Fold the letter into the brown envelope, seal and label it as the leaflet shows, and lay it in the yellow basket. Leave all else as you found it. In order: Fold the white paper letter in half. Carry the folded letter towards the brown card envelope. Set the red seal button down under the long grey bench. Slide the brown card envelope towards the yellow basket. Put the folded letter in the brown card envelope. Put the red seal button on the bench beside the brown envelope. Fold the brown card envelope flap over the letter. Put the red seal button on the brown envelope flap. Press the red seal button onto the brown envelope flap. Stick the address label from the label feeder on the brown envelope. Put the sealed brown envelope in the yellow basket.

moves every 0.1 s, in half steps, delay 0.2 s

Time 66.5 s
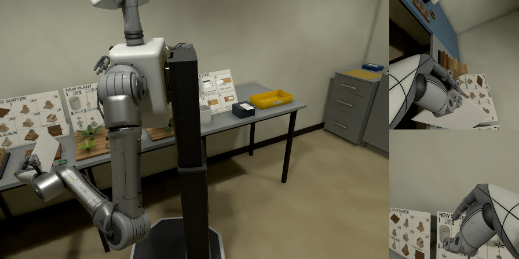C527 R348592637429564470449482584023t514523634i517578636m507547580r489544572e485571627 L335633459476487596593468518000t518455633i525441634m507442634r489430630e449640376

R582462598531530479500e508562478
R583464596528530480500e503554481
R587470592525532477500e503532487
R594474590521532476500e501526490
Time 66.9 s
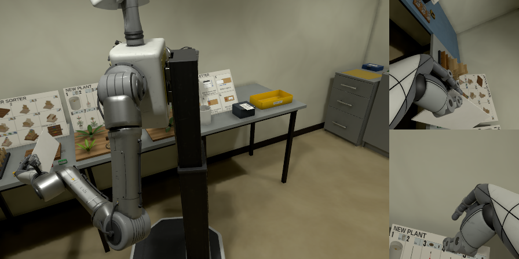C527 R364584660435576501463467587023t514523634i517578636m507547580r489544572e490580623 L335633459476487596593468518000t518455633i525441634m507442634r489430630e449641376

R601480585517532475500e507510492
R602484583515532473500e505508494
R605494580511532472500e507502495
R608508577506532471500e498512496
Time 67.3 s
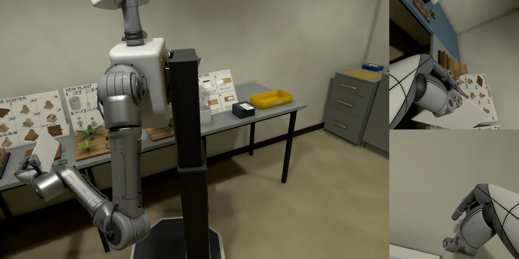C527 R383579680451583526476459588023t514523634i517578636m507547580r489544572e492585620 L335633459476487596593468518000t518455633i525441634m507442634r489430630e449640376

R607524575499532470500e500508497
R606538570495530469500e507494498
R600556565491528471500e494508500
R592572559485526471500e489516501
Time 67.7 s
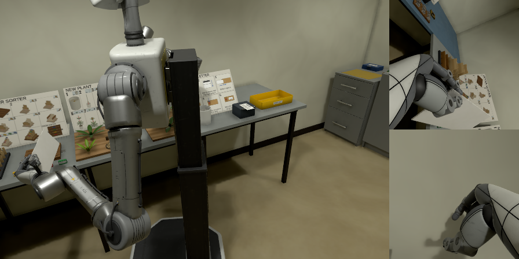C527 R406580698476590537487459590023t514523634i517578636m507547580r489544572e492586619 L335633459476487596593468518000t518455633i525441634m507442634r489430630e449640376

R579592552481522473500e489508504
R569606546480520475500e490500505
R561616537478516476500e486504507
R552622529479514479500e481510507
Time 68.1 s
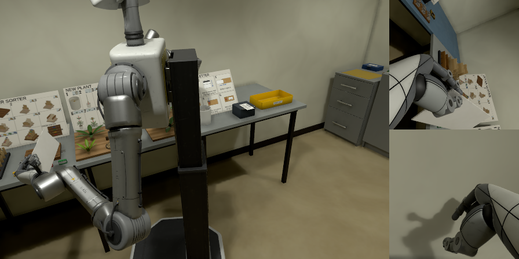C527 R426596711501595530496470595023t514523634i517578636m507547580r489544572e491587619 L335633459476487596593468519000t518455633i525441634m507442634r489430630e449640376

R546628524479512479500
R542630518479510479500
R542632513480510480500
R540630508482508481500
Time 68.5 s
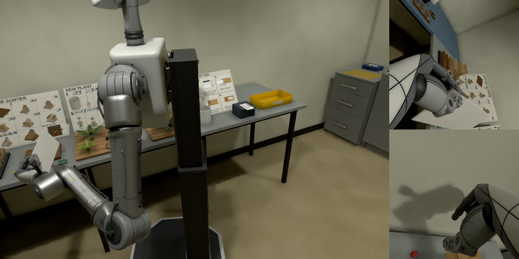C527 R438621717519597513503486599023t514523634i517578636m507547580r489544572e488589621 L335633459476487596593468519000t518455633i525441634m507442634r489430630e449640376

R535630512486506485500e455534506
R528632519492504491500e445538505
R519626521495502496500
R511612518
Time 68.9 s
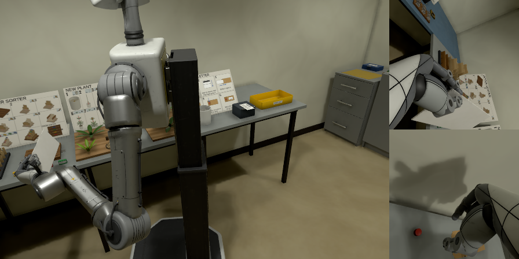C527 R447649720532595498508499600023t514523634i517578636m507547580r489544572e479595622 L335633459476487596593468519000t518455633i525441634m507442634r489430630e449640376

R505590510
R503568503
R501538498
R501514496
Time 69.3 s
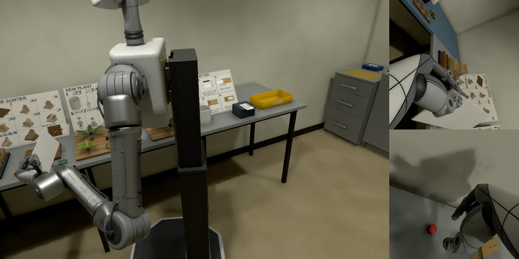C527 R450673724534594495509502600023t514523634i517578636m507547580r489544572e466604622 L335633459476487596593468519000t518455633i525441634m507442634r489430630e449640376

hold
hold
R503514500
R503528503
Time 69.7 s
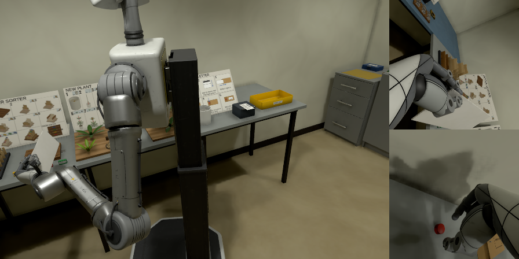C527 R450678724534594496509501600023t514523634i517578636m507547580r489544572e463606622 L335633459476487596593468518000t518455633i525441634m507442634r489430630e449640376

R500534503
R502530501501500498500
R501522498
R501512498
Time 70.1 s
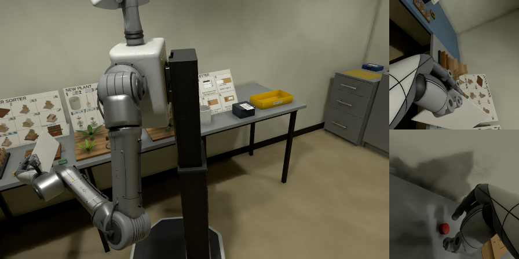C527 R450683725534594496509502600023t514523634i517578636m507547580r489544572e458608622 L335633459476487596593468519000t518455633i525441634m507442634r489430630e449640376

R503506497
Ri500501500
hold
hold
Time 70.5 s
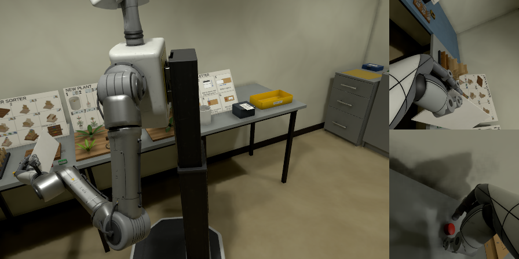C527 R450686725534594496509501600023t514523634i516578635m507547580r489544572e454609622 L335633458476487596593468518000t518455633i525441634m507442634r489430630e449640376

Rt500502500i500500501
Rt501505500i500497500
Ri501496500
Rt501504500i501495500
